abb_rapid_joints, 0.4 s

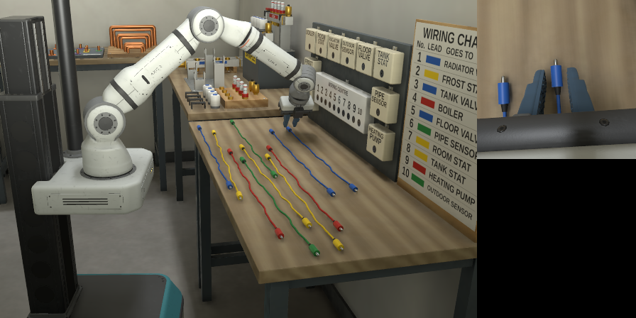R joints -17 44 80 41 60 -107, 643 306 33, -11 56 -82, 98 19 -1, 23. Torso joints 333. Base. Camera 418 -1463 526, 2 94 -33, 100 -2 0
MoveAbsJ [-16.6,44.3,79.7,41.1,59.9,-106.8], vmax, fine, tool0;
g_MoveTo 23.4;
Set_torso [332.5];
Set_base [0.0,0.0,0.0];

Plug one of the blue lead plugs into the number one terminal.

MoveAbsJ [-16.8,45.7,80.4,42.0,58.1,-108.6], vmax, fine, tool0;
Set_base [0.1,0.0,0.0];
